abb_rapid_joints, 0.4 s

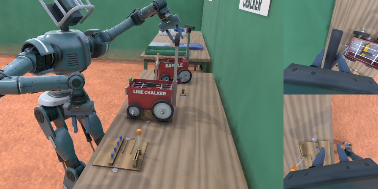R joints 77 68 -79 112 -100 91 104, 426 -330 942, 6 -6 -100, -87 -50 -2, 38. L joints 132 46 -108 85 -88 89 -34, 561 315 1233, 48 18 -86, -80 -32 -51, 41. Torso joints 399. Base. Camera 1085 -942 1459, -48 79 -38, 86 52 0
T_ROB_R: MoveAbsJ [76.6,67.8,-78.7,111.8,-100.0,90.8,103.5], vmax, fine, tool0;
T_ROB_R: g_MoveTo 37.8;
T_ROB_L: MoveAbsJ [131.8,46.2,-107.7,84.6,-88.5,88.7,-34.1], vmax, fine, tool0;
T_ROB_L: g_MoveTo 41.1;
Set_torso [399.0];
Set_base [0.0,0.0,0.0];

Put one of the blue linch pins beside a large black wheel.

T_ROB_L: MoveAbsJ [132.4,46.0,-107.4,84.6,-88.1,89.5,-34.1], vmax, fine, tool0;
Set_base [0.0,0.2,0.0];
